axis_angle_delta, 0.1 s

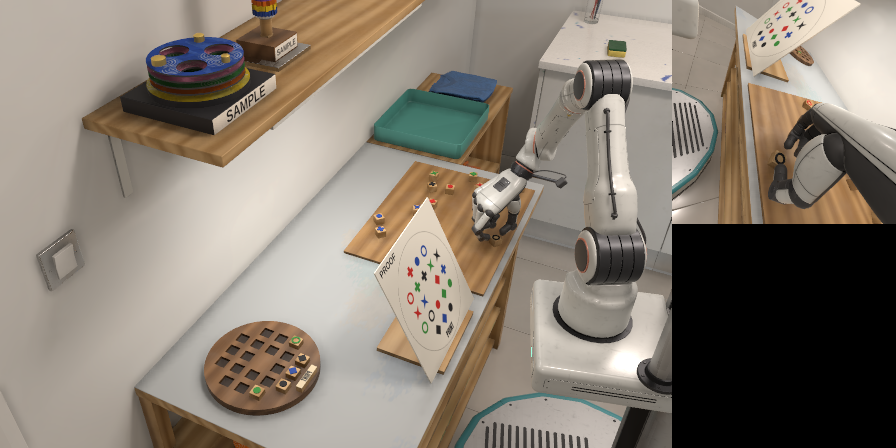R 277 -384 790, 0 0 -100, 78 62 0, 18, tips 24 39 155, 24 95 157, 9 62 105, -14 57 93, -30 56 84. Base. Camera 368 1173 1971, 18 -78 -60, -98 -22 -2

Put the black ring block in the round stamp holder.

position: 0.1 0.1 -0.5; rotation: 0.01 -0.19 0.98 0.3; gripper: 1.4; thumb: 0.0 0.0 0.0; index: 0.1 -0.5 0.0; middle: 0.0 0.0 0.0; ring: 0.0 -0.1 0.0; little: 0.0 0.0 0.0
base: 0.0 0.0 0.0
